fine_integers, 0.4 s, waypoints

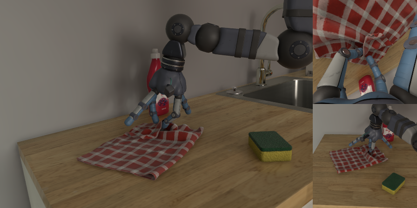R 217 -271 39, 16 -21 -97, 11 -97 23, 14, tips 0 -15 147, 115 0 129, 0 16 147, -115 0 129. Base. Camera 619 301 276, -55 -80 -26, -81 58 -7
21661,-27114,3888,29088,1942,2145,1450,0,-1480,14693,11526,11,12854,31,1570,14682,-11505,10,12874,0,0,0

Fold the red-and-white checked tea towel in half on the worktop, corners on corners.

21579,-26649,3789,29089,1942,2149,51,0,-519,14702,11543,12,12889,32,685,14701,-11522,10,12909,-12,11,0
